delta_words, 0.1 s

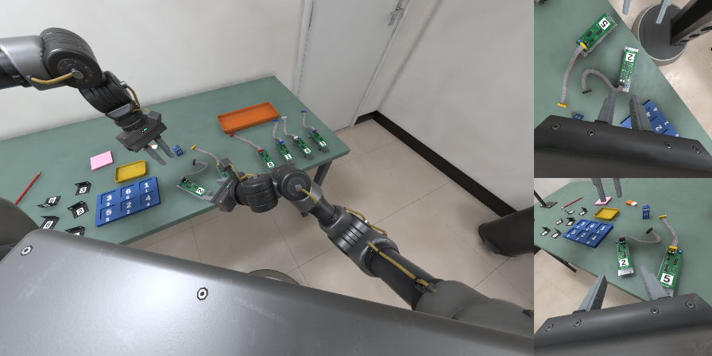R -169 483 292, -74 56 38, 45 0 89, 58. L -322 426 376, 26 96 -13, -45 0 -89, 24. Camera 575, 0 82 57, 100 0 0

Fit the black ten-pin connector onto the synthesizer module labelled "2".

R right 3 up 8 near 2 tipaway 0 L left 2 up 9 away 1 tipaway 0
